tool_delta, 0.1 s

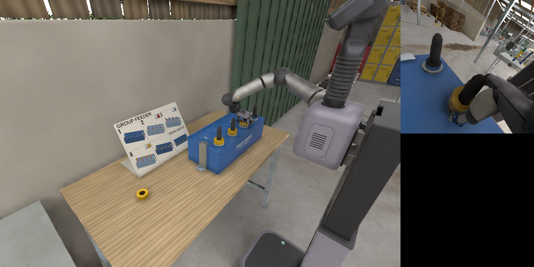R 268 536 1061, 13 93 35, 94 1 -35, 59, tips 13 3 104, 20 74 106, 6 75 106, -8 34 55. Base. Camera 713, 0 50 86, 100 0 0

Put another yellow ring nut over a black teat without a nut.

R501501500525499439501t500500500i500500500m500500500r500500500 B500500500
